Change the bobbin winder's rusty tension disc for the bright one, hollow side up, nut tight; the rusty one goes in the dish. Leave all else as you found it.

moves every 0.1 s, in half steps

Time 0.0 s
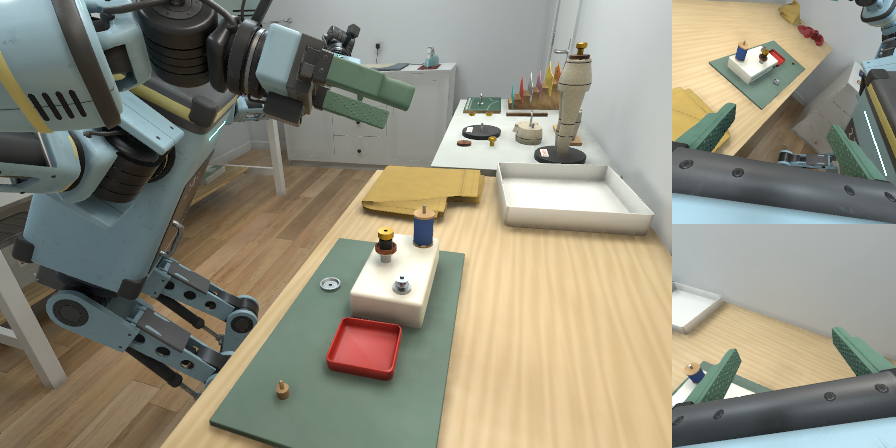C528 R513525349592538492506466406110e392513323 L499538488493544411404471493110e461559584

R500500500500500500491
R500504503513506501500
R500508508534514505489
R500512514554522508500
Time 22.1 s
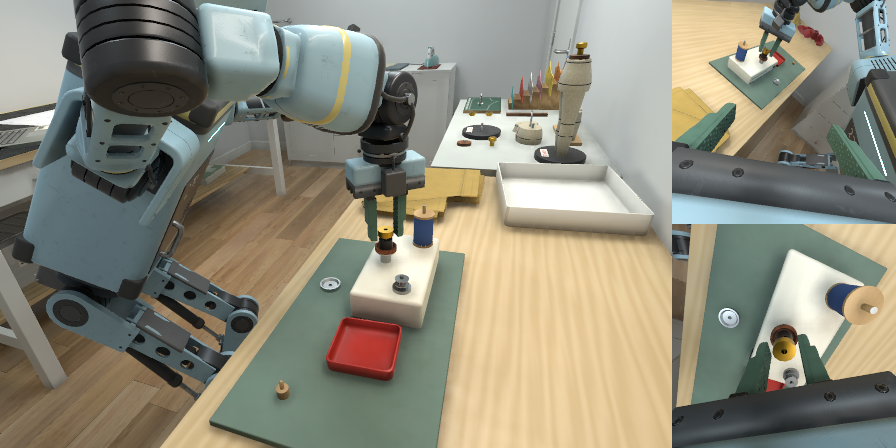C528 R515582388499600500599501513033e458505341 L499538488493544411404471493110e461559584

R500500500500616500500
R500500500500598500483
R500500500500518500500
R500500500500432500500
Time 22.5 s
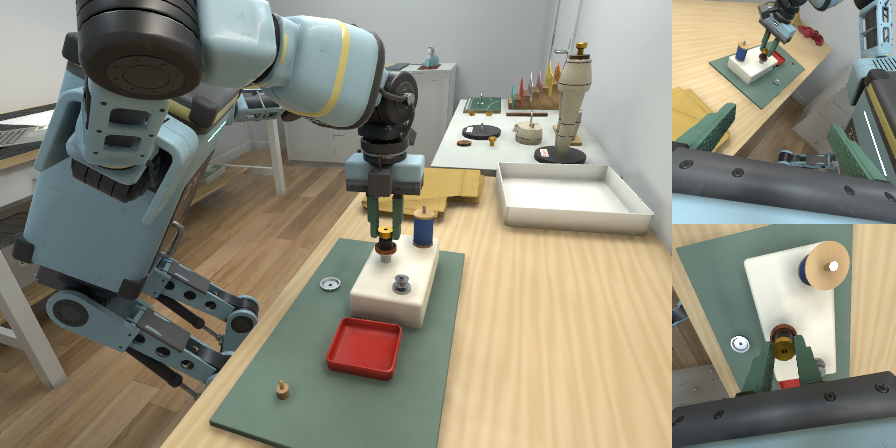C528 R515582388500600500597500476025e457501344 L499538488493544411404471493110e461559584

R500500500500392500500
R500500500499386499500
R500500500499384499500
R500500500500384500500e504530482
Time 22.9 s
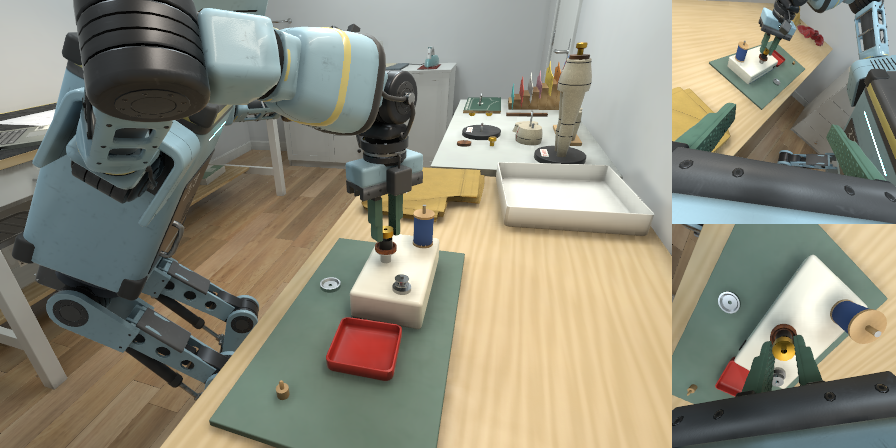C528 R515582388500600500581500558024e458506341 L499538488493544411404471493110e461559584

R500500500500386500500
R500500500500386500500
R500500500500386500500
R500500500499384499500
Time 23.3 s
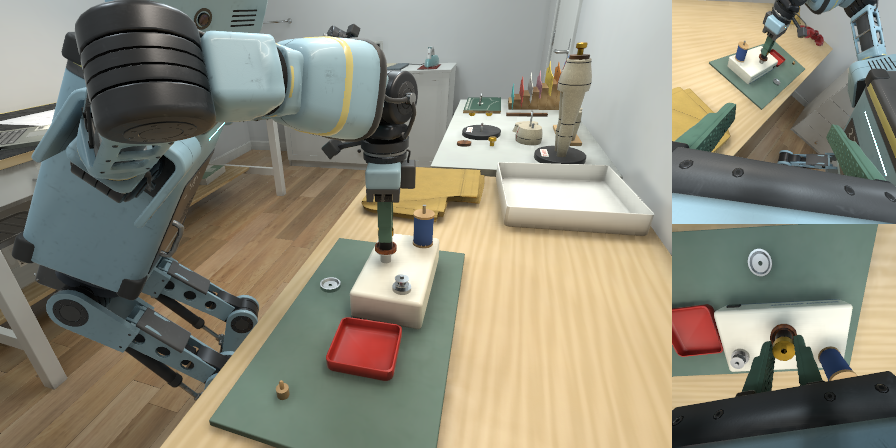C528 R515582388500600500508500600024e459511338 L499538488493544411404471493110e461559584

R500500500499386499500
R499500499499386499500
R499500499499386499500e503520491
R499500499497386500500
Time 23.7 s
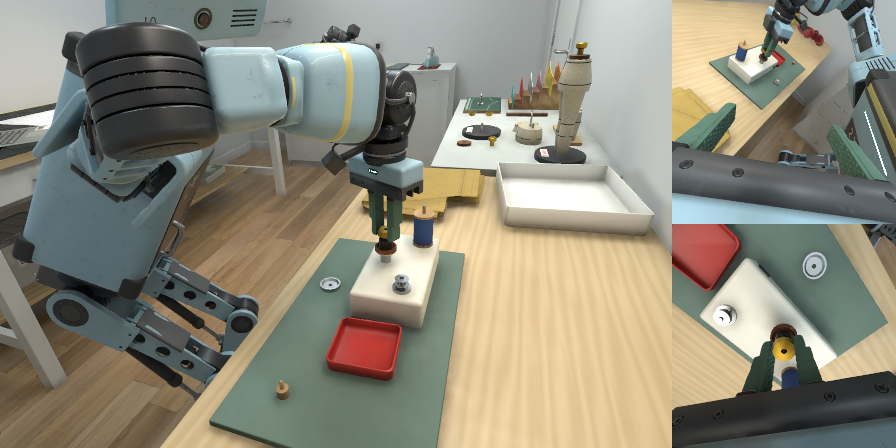C528 R515582388500600500429500571024e459515336 L499538488493544411404471493110e461559584

R500500500497386500500
R500500500499384499500
R500500500500386500500e501518493
R500502500499386499500
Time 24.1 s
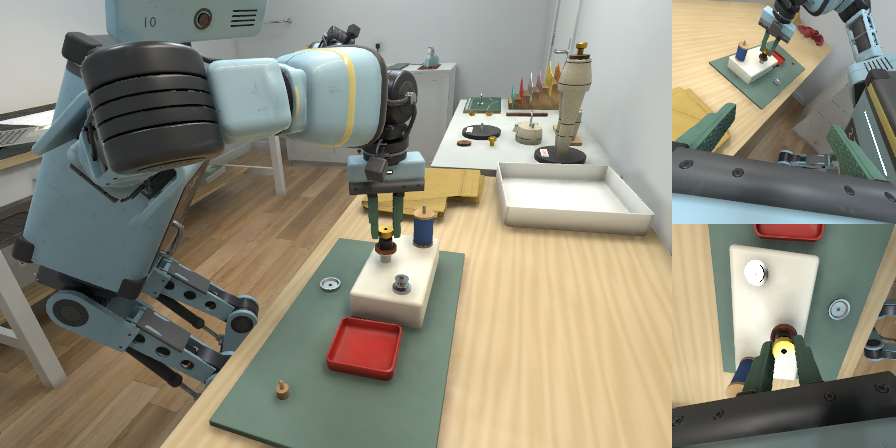C528 R515582388500600500400500491024e460518335 L499538488493544411404471493110e461559584

R500502500499386499500
R500502500499386499500
R499502499500386500500
R499502499500386500500e503518494
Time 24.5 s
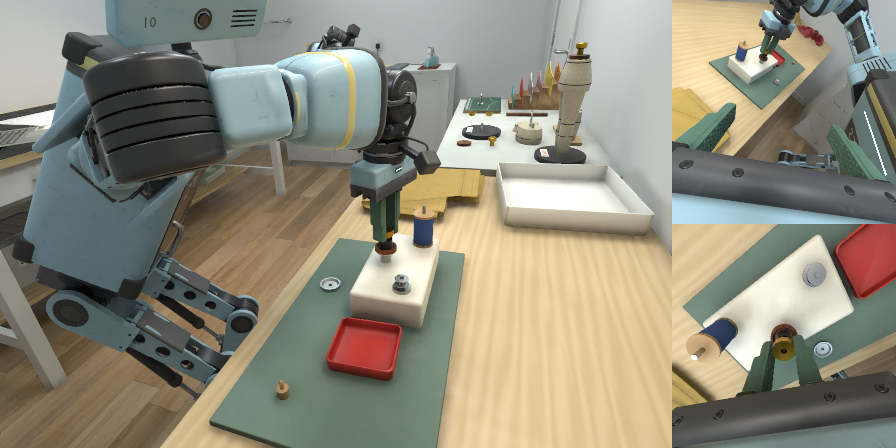C528 R515582388500600500442500418024e460520335 L499538488493544411404471493110e461559584

R499502499499384499500
R500502500499386499500
R500502500499386501500
R501502499500394500500
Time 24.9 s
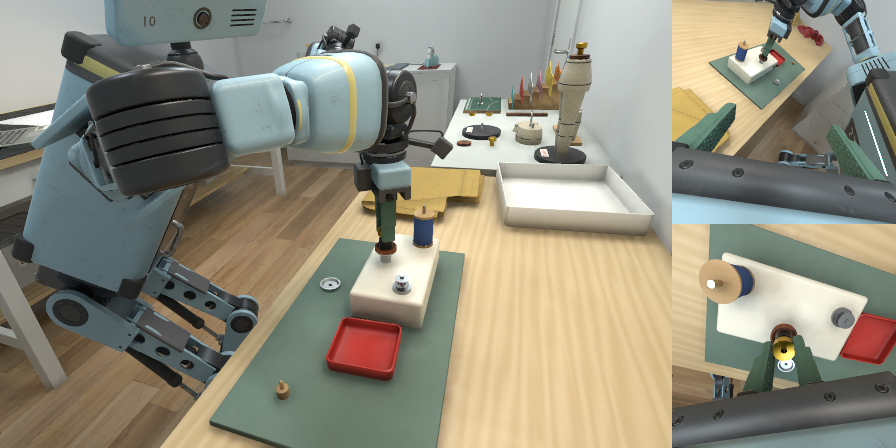C528 R515582388500600500524500403023e460522334 L499538488493544411404472493110e461559584

R501502499499432499500
hold
R501502499500496500500
Re501508499
